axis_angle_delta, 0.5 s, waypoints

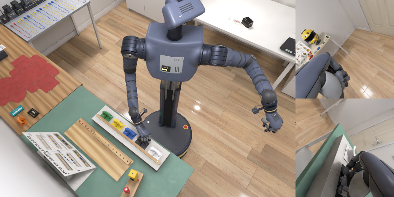R 360 -128 58, 42 -6 -90, 49 85 18, 1, tips 18 33 106, 19 56 109, 6 43 70, -10 40 62, -22 39 57. L 301 566 343, 1 0 -100, -75 -67 0, 0, tips 21 -44 80, 18 -47 124, 6 -44 74, -10 -40 66, -22 -38 60. Base. Camera 897 37 1444, -53 -12 -84, -17 98 -3

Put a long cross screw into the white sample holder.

right position: -0.4 0.2 1.2; gripper: 0.5; thumb: 0.0 0.0 0.0; index: -0.1 0.5 -0.1; middle: 0.0 0.0 0.4; ring: 0.0 0.0 0.4; little: 0.1 0.0 0.3
left position: 0.0 0.0 0.0; thumb: 0.1 0.0 0.0; index: -0.1 -0.2 0.1; middle: 0.0 0.0 0.0; ring: 0.0 0.1 0.0; little: 0.0 0.0 0.0
base: 0.0 0.0 0.0
